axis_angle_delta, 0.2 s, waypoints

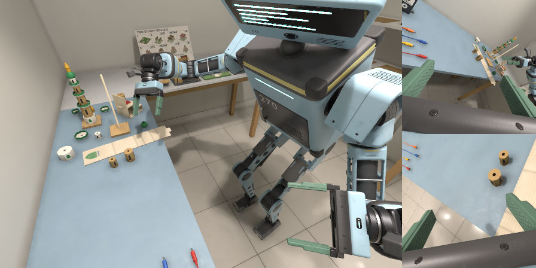R 560 -271 182, 43 55 -71, 56 -79 -27, 109. L 431 325 228, 66 -72 -22, -52 -64 57, 102. Base. Camera 705 402 626, -39 -65 -65, -86 51 0

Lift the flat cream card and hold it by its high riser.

right position: 1.5 -1.5 -2.2; rotation: -0.58 0.37 -0.72 8.9; gripper: 10.7
left position: 2.7 -3.8 -0.9; rotation: 0.91 -0.27 -0.32 9.2
base: 0.0 0.0 0.0
